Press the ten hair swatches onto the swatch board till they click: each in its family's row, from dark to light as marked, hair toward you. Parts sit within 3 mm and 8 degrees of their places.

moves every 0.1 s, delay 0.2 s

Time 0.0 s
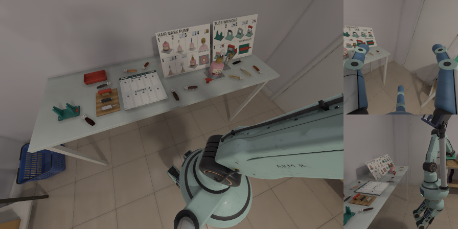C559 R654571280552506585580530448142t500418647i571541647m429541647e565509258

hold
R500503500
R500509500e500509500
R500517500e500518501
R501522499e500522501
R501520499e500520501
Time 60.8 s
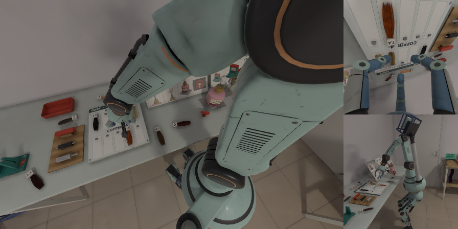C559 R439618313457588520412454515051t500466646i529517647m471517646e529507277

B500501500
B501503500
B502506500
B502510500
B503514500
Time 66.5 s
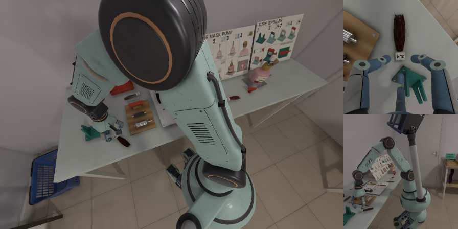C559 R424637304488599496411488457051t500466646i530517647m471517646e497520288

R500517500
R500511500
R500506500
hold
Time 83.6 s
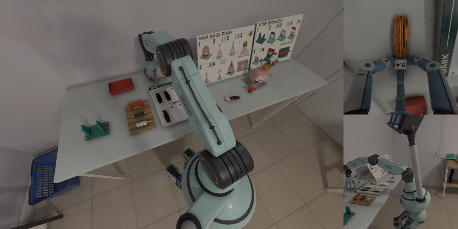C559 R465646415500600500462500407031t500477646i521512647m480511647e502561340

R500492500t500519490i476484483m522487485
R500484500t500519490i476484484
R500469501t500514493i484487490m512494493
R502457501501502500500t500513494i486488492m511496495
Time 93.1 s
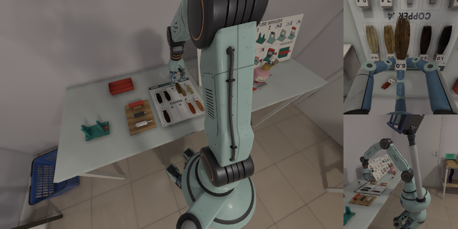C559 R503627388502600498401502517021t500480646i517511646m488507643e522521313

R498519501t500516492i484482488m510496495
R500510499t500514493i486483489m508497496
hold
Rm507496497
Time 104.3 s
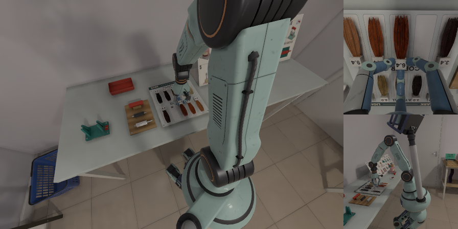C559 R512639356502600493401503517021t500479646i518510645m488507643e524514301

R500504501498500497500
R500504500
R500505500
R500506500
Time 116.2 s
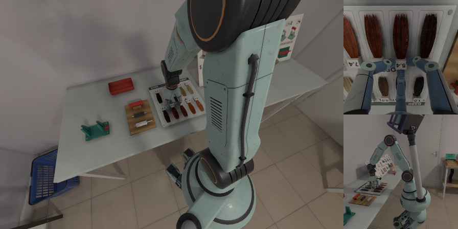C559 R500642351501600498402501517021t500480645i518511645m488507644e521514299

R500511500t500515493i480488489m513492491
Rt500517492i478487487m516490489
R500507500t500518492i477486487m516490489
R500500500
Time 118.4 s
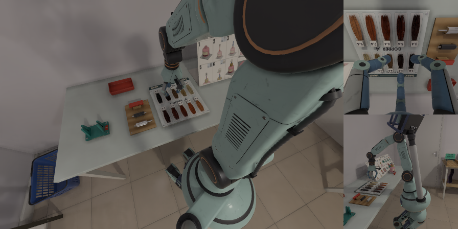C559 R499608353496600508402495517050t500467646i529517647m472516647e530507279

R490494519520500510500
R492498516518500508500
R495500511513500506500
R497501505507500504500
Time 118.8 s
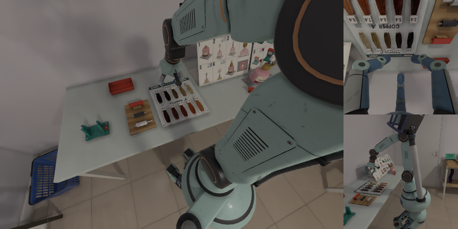C559 R495601362484593534403478513052t500466646i529517646m471517647e534505269

R499501503
hold
R500500500501500500500
hold
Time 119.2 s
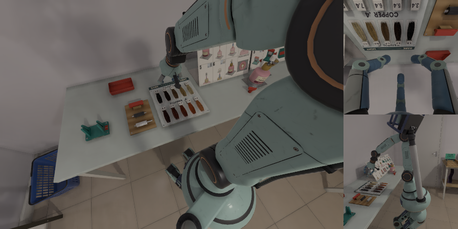C559 R493600365479588543405472511052t500466646i529517646m471517647e535505266

hold
hold
hold
hold
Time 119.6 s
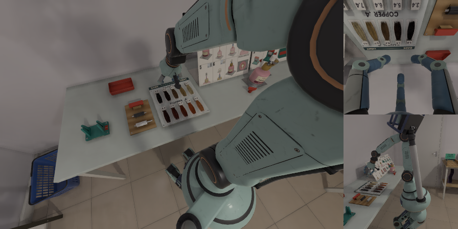C559 R493600364479588543405472511052t500466646i529517646m471517647e535505266

hold
hold
hold
hold
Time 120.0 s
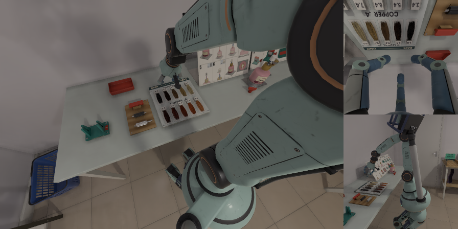C559 R493600365479588543405472511052t500466646i529517646m471517647e535505266

hold
hold
hold
hold
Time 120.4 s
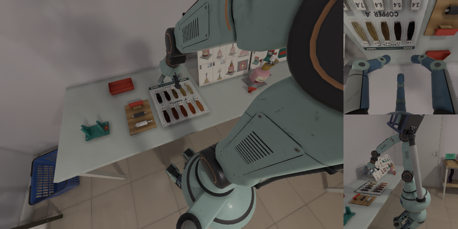C559 R493600365479588543405472511052t500466646i529517646m471517647e535505266

done
